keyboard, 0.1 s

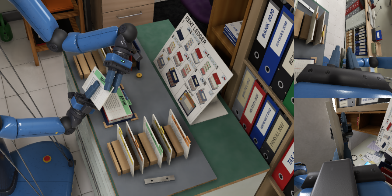R -136 1088 1006, 58 -74 34, 73 66 19, 9. L -84 1045 953, -25 53 -81, -74 -64 -20, 22. Base. Camera 1309, 4 75 66, 100 -5 0

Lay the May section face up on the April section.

R> d2 f6 w4 k1 j3 x9 L> d12 f5 s2 i2 l3
